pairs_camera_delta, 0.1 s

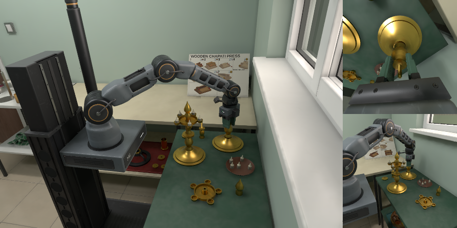R 288 49 1220, 7 88 47, 76 -35 54, 29. Base. Camera 757, -6 -88 -47

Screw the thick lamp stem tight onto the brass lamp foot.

position x=-1 y=+0 z=+0 rotation rx=+1.9 ry=+26.0 rz=+13.8 grip=-29 | base forward=+0 left=+0 turn_left=+0.0
